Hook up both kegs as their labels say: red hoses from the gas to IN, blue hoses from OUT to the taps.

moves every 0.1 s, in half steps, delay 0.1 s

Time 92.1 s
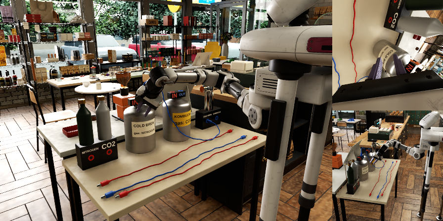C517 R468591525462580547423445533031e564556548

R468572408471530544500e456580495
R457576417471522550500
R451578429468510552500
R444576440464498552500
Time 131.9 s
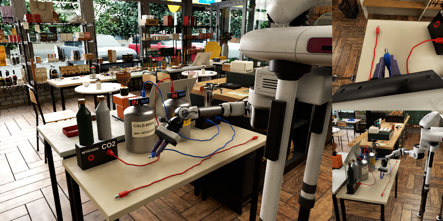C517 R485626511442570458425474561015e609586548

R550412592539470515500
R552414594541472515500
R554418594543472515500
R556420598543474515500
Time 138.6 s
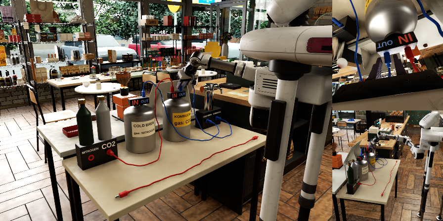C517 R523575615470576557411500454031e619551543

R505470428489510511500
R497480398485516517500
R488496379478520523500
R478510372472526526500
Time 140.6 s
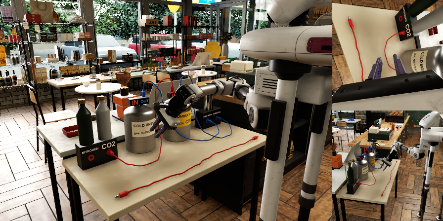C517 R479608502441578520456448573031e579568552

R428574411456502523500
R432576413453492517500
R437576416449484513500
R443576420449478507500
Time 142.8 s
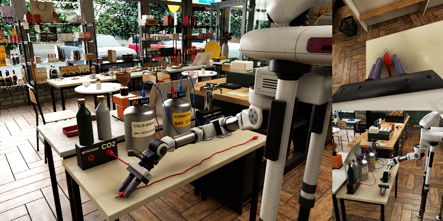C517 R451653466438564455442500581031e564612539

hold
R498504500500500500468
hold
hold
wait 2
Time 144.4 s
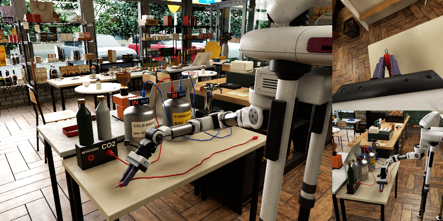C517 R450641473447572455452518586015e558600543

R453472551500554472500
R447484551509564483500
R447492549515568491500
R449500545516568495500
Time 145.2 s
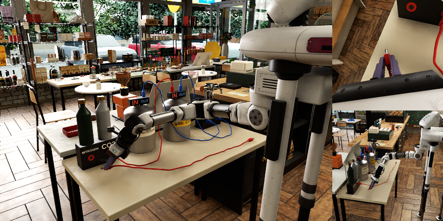C517 R430637493445583514540511591015e535587534

R456516553527562516500
R458518555529554518500e441500448
R462516554529542516500
R471512544521528511500
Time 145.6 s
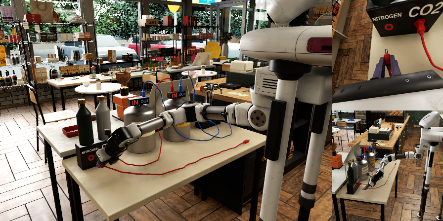C517 R421639505450571551573502569015e523587524

R482508529512514507500e477492478
R493504516506506502500
R498500506
hold
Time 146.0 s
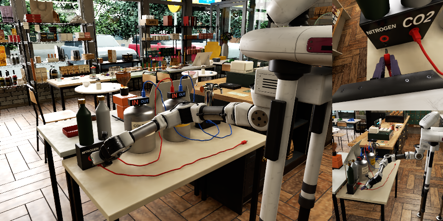C517 R417640510453564561579500561016e520586521

hold
R489500511
R480500523
R478500527
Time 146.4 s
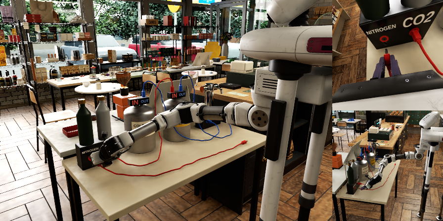C517 R416640512453564561579500561016e519586520

R480500523
R483500521
R485500519
R485500521
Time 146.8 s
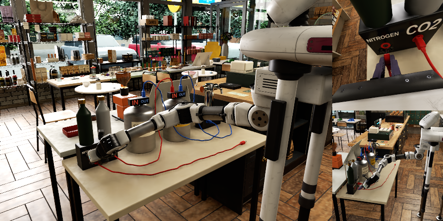C517 R412640517453564561579500561016e519586519

R485500519
R489500513
hold
R496502506502498502500
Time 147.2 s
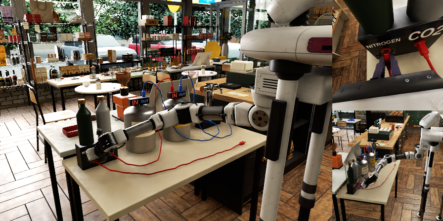C517 R410640519454564561579500561015e518586519

hold
hold
R487502513
R480502523502500502500
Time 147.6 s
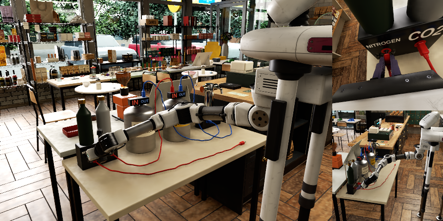C517 R410640519453564561579500561015e518586519

R476504528504500504500
R476504528
R476504528
hold
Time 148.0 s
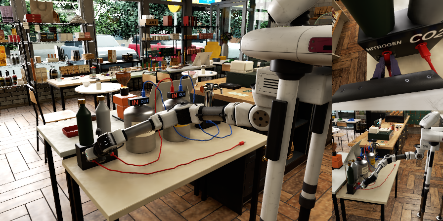C517 R408640521454563562580499560015e517586517

hold
R478504527504496504500
R478502529
R482502523502498504500
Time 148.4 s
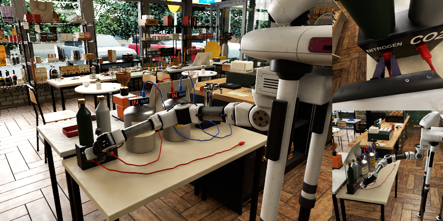C517 R408640522454563562580499560015e517586517

R491500513500498504500
R498500504498498502500
R504498496496498500500
R504498494
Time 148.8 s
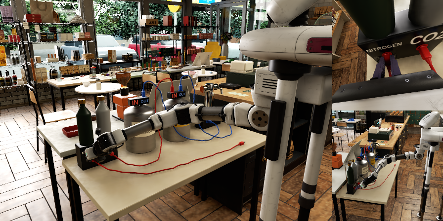C517 R408640522453563562579500561015e518586518

hold
hold
R504498496498500498516
hold
hold
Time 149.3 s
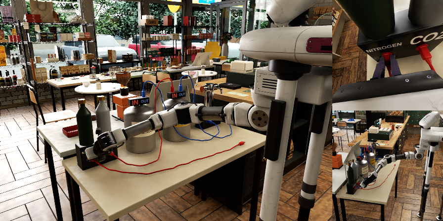C517 R408640522453564561579500561015e518586519

hold
hold
hold
R502498496
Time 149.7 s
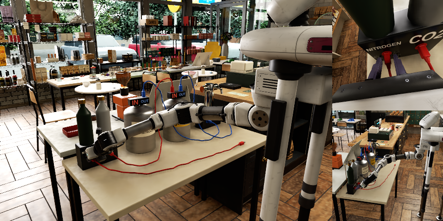C517 R409640521453565560579500561031e518586519

R509492489
R527482480500500496500
R552470469501500490500
R580462469501502480500
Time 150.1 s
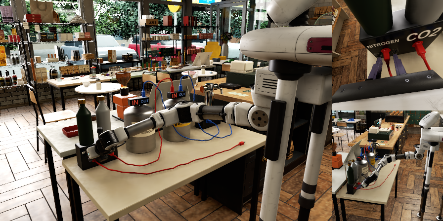C517 R415636517455566561579497561031e520584521

R606462479500502468500
R623466494499500458500
R632472509497496454500
R635476519495492452500
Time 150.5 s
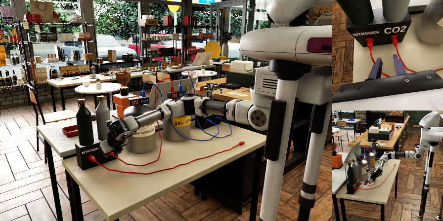C517 R438629514473576560575477562031e528577530

R635476525493488453500
R632474531491486455500
R632474537491482457500
R630472541491478461500e588386538
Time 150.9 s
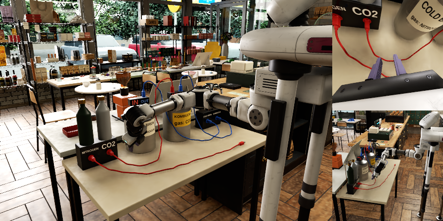C517 R463625519491584554561462569031e539572538

R629472543488476463500e598358529
R629470545488476465500e609392523
R627474545488472467500e619446524
R627474549488470469500e627466520
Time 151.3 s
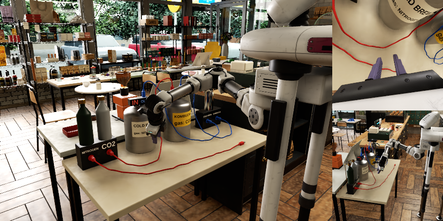C517 R492618529504588547533455583031e566549547

R627474551488470469500
R625474550488470471500
R625478552488468473500
R625480554488468473500
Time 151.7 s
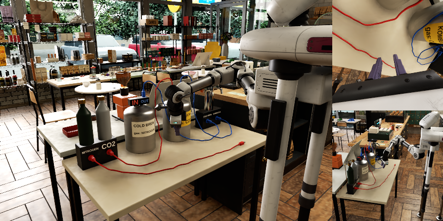C517 R519613539512591540505459591031e594543547

R625484554490470473500e632502477
R625490554490470475500e630514469
R625496554492470475500e625510458
R627502557492470473500e614498449
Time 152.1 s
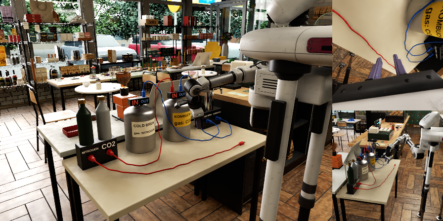C517 R545611550520591537478468592031e621544541

R625510556494472472500e600498447
R625520556494476472500e584496445
R623530554494478470500
R619540554496480470500
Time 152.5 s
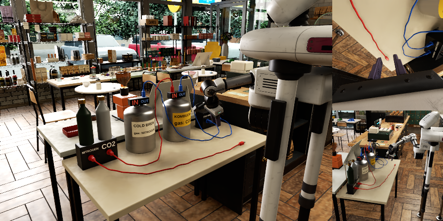C517 R572615561532588536456480588031e640544529

R615552552496482470500
R609566549496486470500
R599578547498490472500
R583586542498492476500e508538507
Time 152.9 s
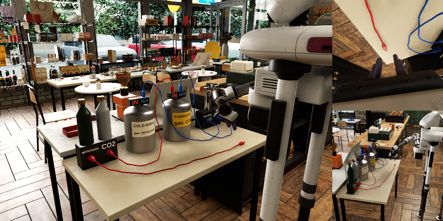C517 R595628571546581537444493583031e647545524

R564590532497496482500
R543578523499498488500
R521554513
R508528507
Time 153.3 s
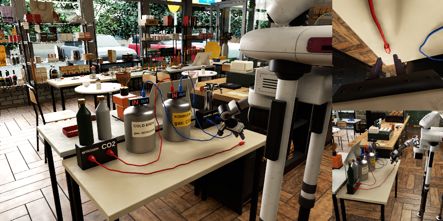C517 R606643576553577537442500581031e647553527

hold
hold
R498500500
hold
R502504502
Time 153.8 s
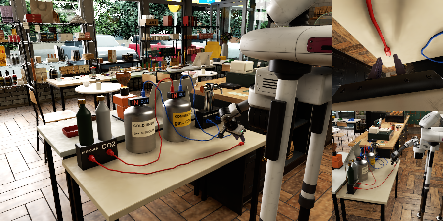C517 R606645576552577537442500581031e647554527

R506510506
R509520511
R513530513
R511532511
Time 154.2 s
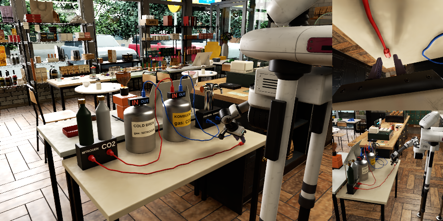C517 R608649578552577537442500582031e647556527

R508526507
R504514504
hold
hold
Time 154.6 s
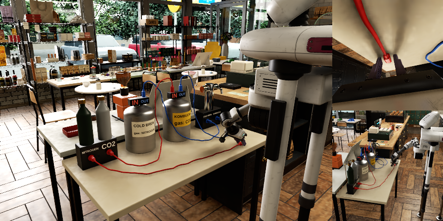C517 R609652579552576537442500582031e647558528

R498500500500500500468
hold
R500500500
hold
hold
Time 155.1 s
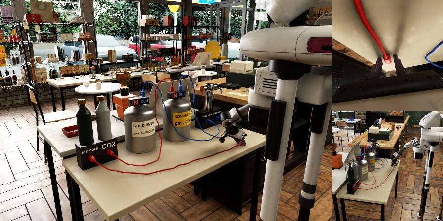C517 R609652579552577537442500582020e647558528

hold
hold
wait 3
R496490498
R488474493502500502500
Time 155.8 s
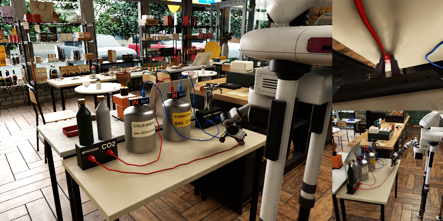C517 R608652579552577537442500582015e647558528

R473448486505498508500
R457426481509494515500e518462473
R435410476514492525500e522460465
R420404473516492531500e522464465
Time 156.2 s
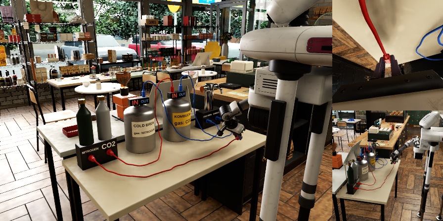C517 R599638575543579544440488579015e650551523

R406404472516494535500
R396408471512498537500
R389414475510500537500
R385418478508504535500
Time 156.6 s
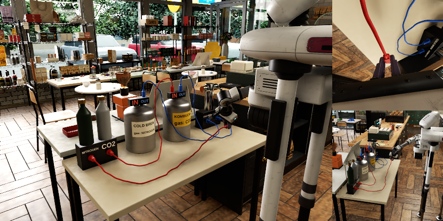C517 R578618570521582553444466575015e650546520

R381422480506506532500
R377426484504508532500
R375430486504510530500
R375432486502512530500
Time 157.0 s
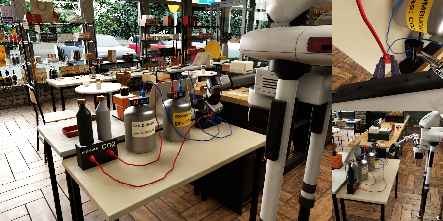C517 R552603566505583556458451577015e639544530

R373434488502514530500
R372436490502516530500
R370438489500516530500
R370438491498516530500
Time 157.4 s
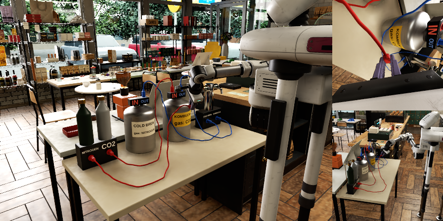C517 R525589564494582557478443580015e619540540

R370438493498516530500
R370438495498516532500e396492521
R370440497498518534500e399500517
R372442499496520536500e401498509
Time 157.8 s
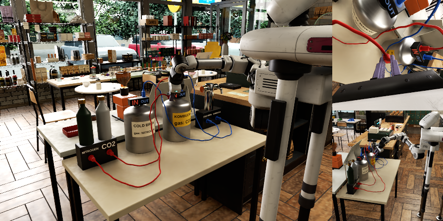C517 R501577563484581557498442582015e602538544

R373444504493522538500
R375444508491522540500
R381448518489524545500
R390454527487526549500
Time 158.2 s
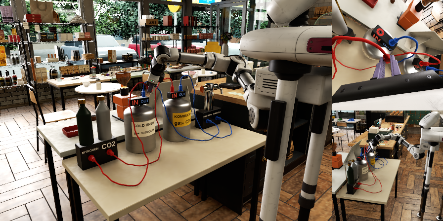C517 R472564565469577556531453583015e577538545

R409466540482528555500
R429476549480528557500
R454492557478526555500
R472504554479520549500
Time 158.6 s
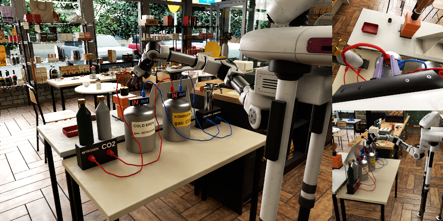C517 R456559574452569553560482578015e570545547

R489512541484514535500
R496512526489508521500
R501508512495504510500
hold
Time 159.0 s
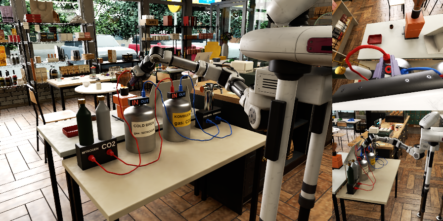C517 R455561580443564551567500574015e573552549

hold
R500500500
R500502498
R501520486
R502536476
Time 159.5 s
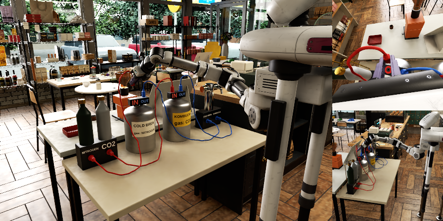C517 R455561580443564552567500574015e573553549

R499542478
R501536486
R501532492
R500526496
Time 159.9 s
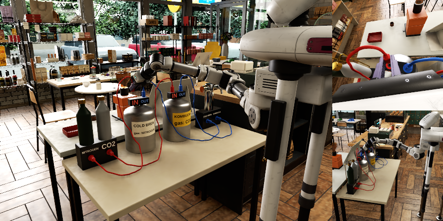C517 R455570576443564552567500574015e575557550

R500524500
R500526502498500500500
R498534502496500498500
R496542504496500496500
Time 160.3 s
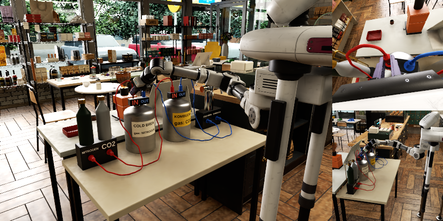C517 R455574575443564551567500574015e575559550

R494550506496500494500
R491554507494500494500
R491554507
hold
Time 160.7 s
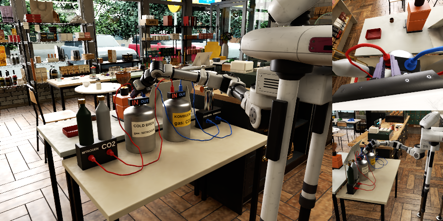C517 R455577576443565551567500574015e575561551

hold
R491554507493500491500
R491556507
R494542506492500493500
R496526504494500496500
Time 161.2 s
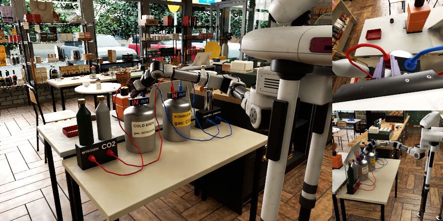C517 R455577575443564552567500574015e575561551

R498510500498500498500
R500496498500500500500
R500494498
R500492498
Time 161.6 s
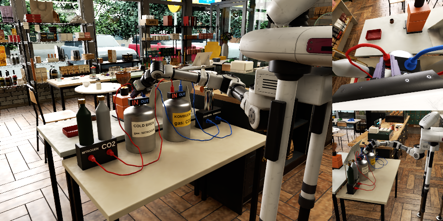C517 R455577575443564552567500574015e576560551

hold
hold
R500492498500500502516
hold
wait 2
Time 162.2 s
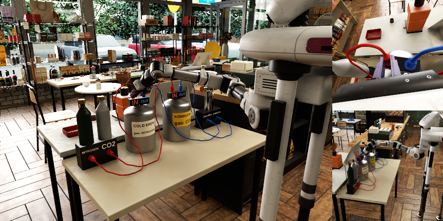C517 R455577575443564551567500574016e576560551

hold
hold
R504502498
R513490491
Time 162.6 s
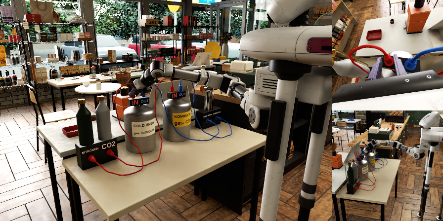C517 R455576575443564552567500574031e576560551

R526474476
R543460461500502498500
R560452442496504496540
R571450423493506491540
